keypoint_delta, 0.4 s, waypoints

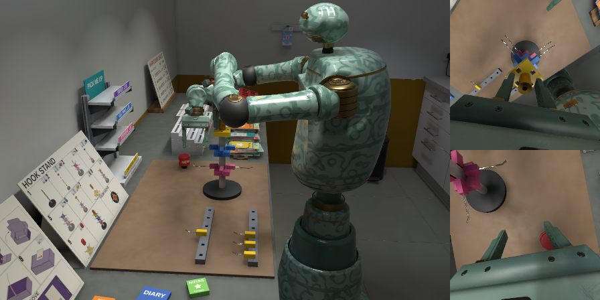R -122 617 1545, -2 90 -43, -100 0 5, 77. L -8 466 1378, -2 100 0, 83 2 56, 42. Base. Camera 1549, 0 38 92, 100 0 0

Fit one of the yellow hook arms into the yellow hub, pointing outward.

L504464494497499504503499496 B500500500
